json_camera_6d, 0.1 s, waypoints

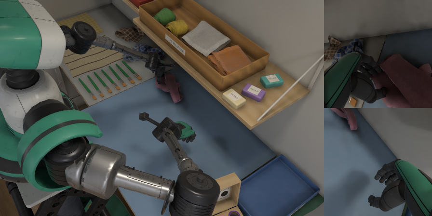R 58 128 1175, -1 66 75, 60 -60 53, 40, tips 15 19 124, 21 74 125, 4 74 125, -12 75 121, -27 77 109. L -9 -152 1573, -1 66 75, -21 73 -65, 37, tips 15 -21 124, 21 -72 125, 4 -72 125, -12 -73 121, -28 -75 109. Base. Camera 1092, 1 -67 -75
{"right": {"position": [0.058, 0.128, 1.175], "rotation": [-0.800, -0.451, 0.395, 0.600, -0.596, 0.534], "gripper": 0.040, "thumb": [0.015, 0.019, 0.124], "index": [0.021, 0.074, 0.125], "middle": [0.004, 0.074, 0.125], "ring": [-0.012, 0.075, 0.121], "little": [-0.027, 0.077, 0.109]}, "left": {"position": [-0.009, -0.152, 1.573], "rotation": [0.977, 0.166, -0.133, -0.213, 0.733, -0.646], "gripper": 0.037, "thumb": [0.015, -0.021, 0.124], "index": [0.021, -0.072, 0.125], "middle": [0.004, -0.072, 0.125], "ring": [-0.012, -0.073, 0.121], "little": [-0.028, -0.075, 0.109]}, "base": [0.000, 0.000, 0.000]}

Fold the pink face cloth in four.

{"right": {"position": [0.058, 0.127, 1.175], "rotation": [-0.794, -0.459, 0.400, 0.608, -0.585, 0.536], "gripper": 0.040, "thumb": [0.015, 0.019, 0.124], "index": [0.021, 0.074, 0.125], "middle": [0.004, 0.075, 0.125], "ring": [-0.012, 0.076, 0.121], "little": [-0.027, 0.077, 0.109]}, "left": {"position": [-0.009, -0.151, 1.574], "rotation": [0.976, 0.169, -0.139, -0.218, 0.728, -0.650], "gripper": 0.037, "thumb": [0.015, -0.021, 0.124], "index": [0.021, -0.072, 0.125], "middle": [0.004, -0.072, 0.125], "ring": [-0.012, -0.073, 0.122], "little": [-0.028, -0.075, 0.109]}, "base": [0.000, 0.000, 0.000]}
